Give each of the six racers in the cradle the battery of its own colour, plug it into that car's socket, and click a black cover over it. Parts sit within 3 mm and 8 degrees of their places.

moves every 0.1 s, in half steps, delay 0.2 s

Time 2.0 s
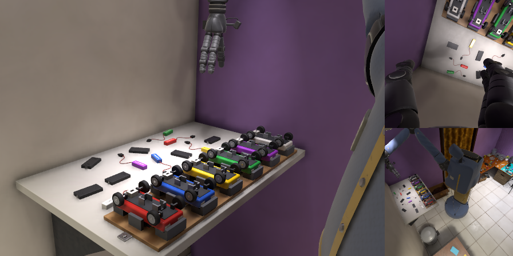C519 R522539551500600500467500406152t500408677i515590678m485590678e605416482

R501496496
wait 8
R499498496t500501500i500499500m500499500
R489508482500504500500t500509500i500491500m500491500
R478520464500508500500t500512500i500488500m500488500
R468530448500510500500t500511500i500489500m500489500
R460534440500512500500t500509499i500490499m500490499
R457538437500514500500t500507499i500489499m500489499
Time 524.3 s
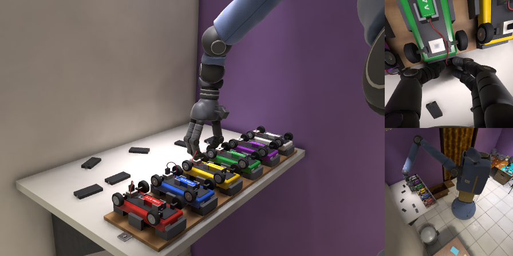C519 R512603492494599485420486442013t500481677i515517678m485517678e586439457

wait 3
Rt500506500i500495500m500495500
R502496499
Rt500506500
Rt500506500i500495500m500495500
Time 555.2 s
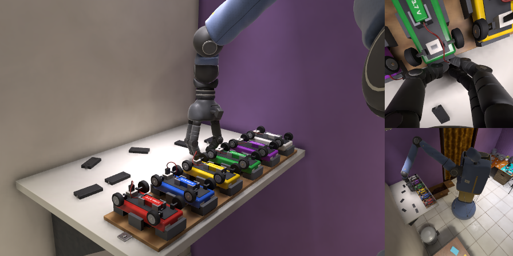C519 R513603491501599484413493452000t500488677i515513679m485508678e583441459

Rt500507497i500491497
hold
R500498500497500491500
R496498501489500480500i500491497
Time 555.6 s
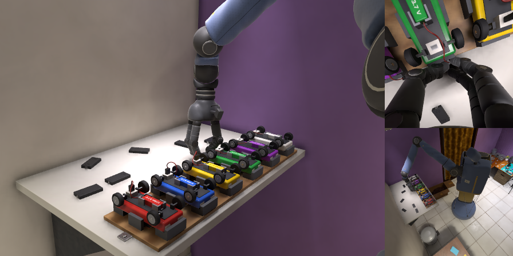C519 R513604491501599484413493452000t500490676i515512679m485506676e583441459

R491500501487500473500t500503499i500492497m500501500e422548529
R491500503486500471500t500501500i500494498m500502501e424566536
R493502504486498471500t500502499e422578537
R493502502485498473500t500504498i500493497m500501500e419578532
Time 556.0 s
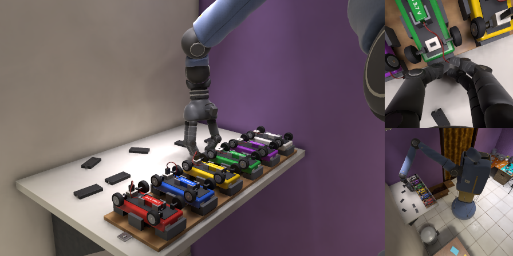C519 R512604491516596477412503452000t500490676i515512679m485506676e570448463

R496500499491500481500t500505498m500499500
Rt500506498i500492497e463522505
R503498497t500507497
Ri500491497
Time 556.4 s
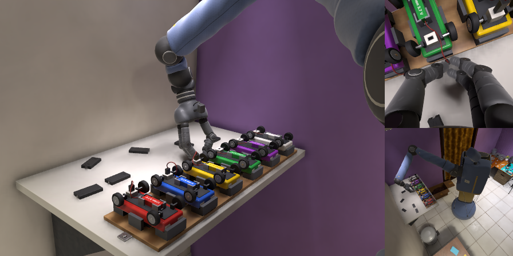C519 R511604492531590470414513451000t500489676i515511679m485506676e560457466

R502500499t500504498i500493497m500502500
Rm500502501
Rt500505498i500492497
Rm500501501
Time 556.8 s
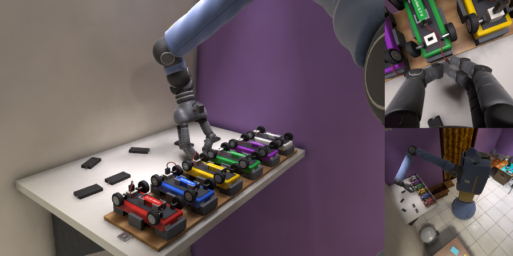C519 R511604492531590470414513451000t500489676i515511679m485505676e559457466

Rt500507497i500491496
hold
R502496499
hold
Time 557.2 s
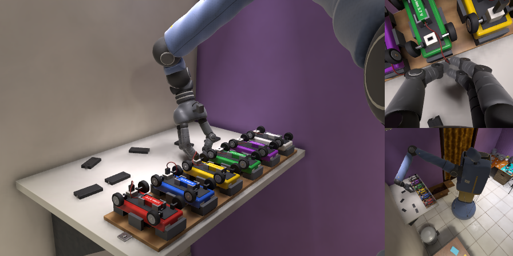C519 R511604492531590470414513451000t500490676i515511678m485505676e559457466

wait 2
Rt500505498i500492497
Rt500502499i500497499
Rt500499500i500501500
Rt500498500i500502500m500502500
Rt500497500i500503500m500504500
